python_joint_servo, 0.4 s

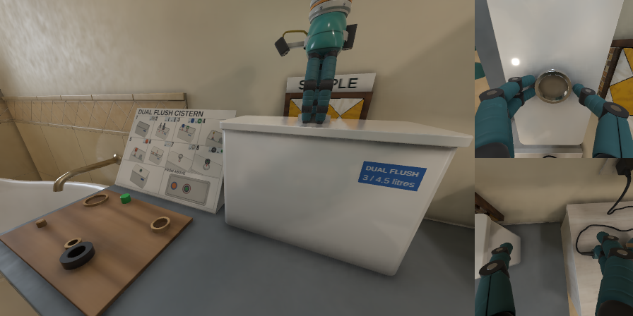R joints 149 82 -138 118 -96 51 -28, 515 -314 1110, 58 -8 -81, -5 -100 7, 126, tips 0 -75 145, 12 74 147, -12 74 146. L joints 111 31 -84 62 107 -89 -129, 549 24 1051, 1 -1 -100, 100 -3 1, 59, tips 0 39 145, 12 -37 147, -12 -37 147. Torso joints 479. Base. Head 23 20. Camera 194 36 1074, 87 37 -34, 39 -92 0
right.servo_j([2.609, 1.437, -2.407, 2.056, -1.675, 0.886, -0.487])
right.gripper.move(0.126)
right.move_thumb(0.000, -0.075, 0.145)
right.move_index(0.012, 0.074, 0.147)
right.move_middle(-0.012, 0.074, 0.146)
left.servo_j([1.941, 0.544, -1.466, 1.078, 1.863, -1.560, -2.249])
left.gripper.move(0.059)
left.move_thumb(0.000, 0.039, 0.145)
left.move_index(0.012, -0.037, 0.147)
left.move_middle(-0.012, -0.037, 0.147)
torso.move(0.479)
base.move(0.000, 0.000, 0.000)
head.move(0.400, 0.349)

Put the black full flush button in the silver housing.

right.servo_j([2.608, 1.433, -2.406, 2.057, -1.676, 0.886, -0.484])
left.servo_j([1.978, 0.629, -1.444, 1.169, 1.891, -1.603, -2.215])
left.gripper.move(0.051)
left.move_thumb(0.000, 0.032, 0.145)
left.move_index(0.012, -0.033, 0.146)
left.move_middle(-0.012, -0.032, 0.146)
